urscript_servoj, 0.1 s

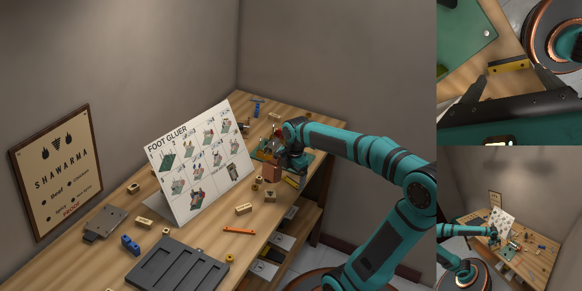R joints 30 -20 130 0 70 -100, 379 -185 27, 0 0 -100, -94 34 0, 103. Base. Camera -43 1081 1110, 41 -70 -58, -86 -51 2
servoj([0.5239, -0.3555, 2.2705, -0.0048, 1.2244, -1.7474])
rq_move(16)
set_base([0.000, 0.000, 0.0000])

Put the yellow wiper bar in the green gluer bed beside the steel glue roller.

servoj([0.5250, -0.3506, 2.2902, -0.0042, 1.1987, -1.7486])
set_base([0.000, 0.000, -0.0001])
